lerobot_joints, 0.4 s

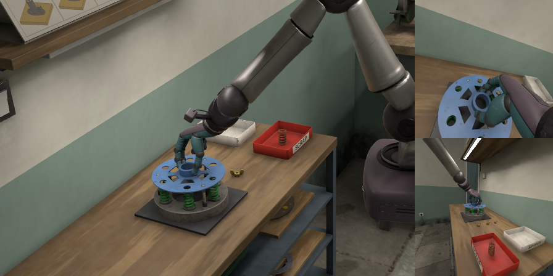R joints 0 28 12 107 107 -23 -64, 602 61 958, 17 22 -96, 79 -61 0, 40, tips 15 19 124, 23 74 126, 6 74 125, -10 42 56, -22 42 51. Torso joints 676. Camera 80 1542 1815, 27 -85 -44, -96 -26 -8
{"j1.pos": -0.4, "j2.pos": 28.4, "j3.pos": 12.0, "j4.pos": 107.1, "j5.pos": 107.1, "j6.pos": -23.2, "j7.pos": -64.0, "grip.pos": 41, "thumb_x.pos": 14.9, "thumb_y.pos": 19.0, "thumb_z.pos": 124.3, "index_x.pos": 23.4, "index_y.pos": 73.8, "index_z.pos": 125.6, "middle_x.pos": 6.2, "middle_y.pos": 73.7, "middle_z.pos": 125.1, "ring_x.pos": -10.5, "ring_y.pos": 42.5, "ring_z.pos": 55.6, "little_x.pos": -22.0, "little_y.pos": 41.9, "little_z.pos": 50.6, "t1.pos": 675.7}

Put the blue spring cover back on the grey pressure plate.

{"j1.pos": -1.7, "j2.pos": 29.6, "j3.pos": 10.3, "j4.pos": 107.5, "j5.pos": 103.3, "j6.pos": -22.2, "j7.pos": -59.8, "grip.pos": 26, "thumb_x.pos": 17.2, "thumb_y.pos": 47.5, "thumb_z.pos": 117.1, "index_x.pos": 21.7, "index_y.pos": 58.1, "index_z.pos": 122.1, "middle_x.pos": 5.5, "middle_y.pos": 60.7, "middle_z.pos": 121.1, "ring_x.pos": -10.7, "ring_y.pos": 42.8, "ring_z.pos": 55.3, "little_x.pos": -21.5, "little_y.pos": 41.9, "little_z.pos": 50.6, "t1.pos": 675.9}
